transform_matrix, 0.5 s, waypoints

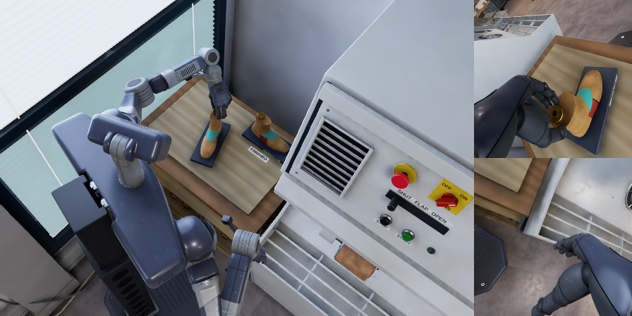R 223 -270 238, -42 0 -91, 91 0 -42, 96, tips 15 -12 123, 21 106 124, 4 106 125, -13 107 122, -28 104 102. L 530 307 172, 1 1 -100, 15 99 1, 38, tips 16 -20 125, 24 -73 126, 6 -72 126, -10 -41 58, -22 -41 52. Base. Camera -112 -570 1666, 33 38 -86, 81 -59 6
right matrix: 0.003 0.905 -0.424 0.223 1.000 -0.002 0.003 -0.270 0.002 -0.424 -0.905 0.238; gripper: 0.096; thumb: 0.015 -0.012 0.123; index: 0.021 0.106 0.124; middle: 0.004 0.106 0.125; ring: -0.013 0.107 0.122; little: -0.028 0.104 0.102
left matrix: -0.988 0.155 0.006 0.530 0.155 0.988 0.010 0.307 -0.004 0.010 -1.000 0.172; gripper: 0.038; thumb: 0.016 -0.020 0.125; index: 0.024 -0.073 0.126; middle: 0.006 -0.072 0.126; ring: -0.010 -0.041 0.058; little: -0.022 -0.041 0.052
base: 0.000 0.000 0.000

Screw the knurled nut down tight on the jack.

right matrix: 0.003 0.906 -0.424 0.223 1.000 -0.002 0.002 -0.270 0.001 -0.424 -0.906 0.238
left matrix: -0.601 -0.799 0.004 0.529 -0.799 0.601 0.005 0.306 -0.007 0.000 -1.000 0.172; gripper: 0.042; thumb: 0.016 -0.018 0.125; index: 0.024 -0.076 0.125; middle: 0.006 -0.075 0.126; ring: -0.010 -0.040 0.064; little: -0.021 -0.039 0.058
